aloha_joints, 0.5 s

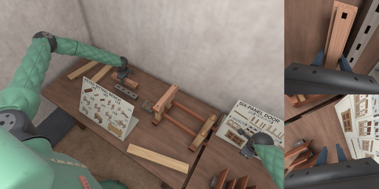R joints 96 53 -122 93 -94 55 132, 823 -409 202, 14 0 -99, 99 0 14, 29. L joints 81 57 -119 84 88 -52 -48, 759 519 46, 0 0 -100, -97 -22 0, 44. Torso joints 879. Base. Camera 234 -222 1193, 38 40 -83, 71 -70 -1
[1.412, 0.989, -2.082, 1.458, 1.544, -0.915, -0.842, 0.40, 1.671, 0.928, -2.138, 1.630, -1.645, 0.967, 2.302, 0.26, 0.879, 0.000, 0.000, 0.000]

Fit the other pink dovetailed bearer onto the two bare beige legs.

[1.574, 1.008, -2.091, 1.631, 1.532, -1.048, -0.583, 0.31, 1.677, 0.931, -2.136, 1.633, -1.642, 0.974, 2.301, 0.26, 0.874, 0.000, 0.000, 0.000]
